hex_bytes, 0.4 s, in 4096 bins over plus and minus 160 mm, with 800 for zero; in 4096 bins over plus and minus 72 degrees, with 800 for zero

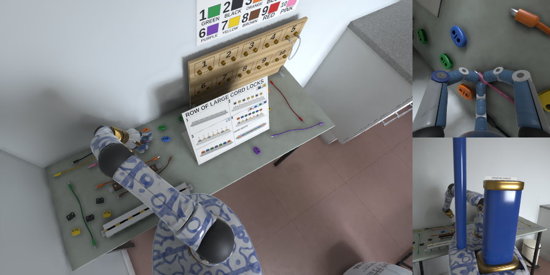R -252 1010 430, 48 84 26, -74 54 -40, 10, tips 0 -13 133, 12 5 133, -11 6 133. Base. Camera 1016, 4 91 41, 100 -4 0

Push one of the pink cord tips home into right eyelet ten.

7FC7BA76C7E47FF801FFF8008197E57E87F37D381C7EE7D3800800800
